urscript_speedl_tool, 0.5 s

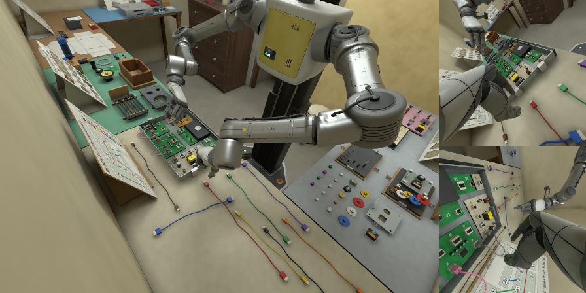R -173 580 668, -48 73 -49, 73 1 -69, 21, tips 14 25 134, 16 76 135, 6 47 80, -11 44 71. L 1 639 450, -8 100 -5, 49 -1 -87, 18, tips 15 -27 134, 17 -75 136, 7 -47 80, -11 -43 71. Base. Camera 760, 5 74 67, 100 -7 0

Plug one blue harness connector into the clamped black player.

speedl(in_tool([0.004, 0.161, -0.049, -0.17, 0.04, -0.17]), a=5) # right
rq_move(205) # right
set_thumb([0.000, 0.000, 0.000]) # right
set_index([0.000, 0.000, 0.000]) # right
set_middle([0.000, 0.000, 0.000]) # right
set_ring([0.000, 0.000, 0.000]) # right
speedl(in_tool([0.039, 0.170, 0.066, 0.01, 0.61, 0.16]), a=5) # left
rq_move(212) # left
set_thumb([0.000, 0.000, 0.000]) # left
set_index([0.000, 0.000, 0.000]) # left
set_middle([0.000, 0.000, 0.000]) # left
set_ring([0.000, 0.000, 0.000]) # left
set_base([0.000, 0.000, 0.000])
